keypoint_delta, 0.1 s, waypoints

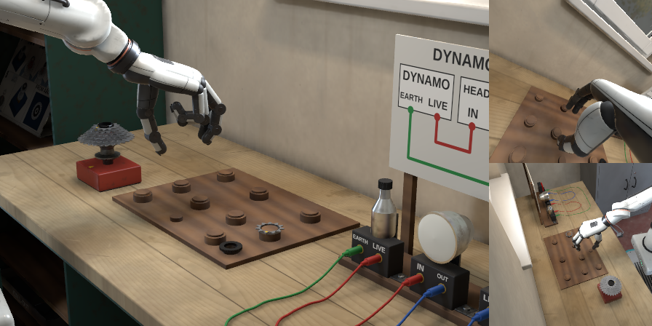R -120 436 1474, 13 98 11, 93 -16 34, 66, tips 21 23 177, 33 110 178, 9 110 178, -14 57 94, -30 55 84. Camera 581, 0 31 95, 100 1 0

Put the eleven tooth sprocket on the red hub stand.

R543511457501501493507497500t500500500m500501501r500500500l500500500
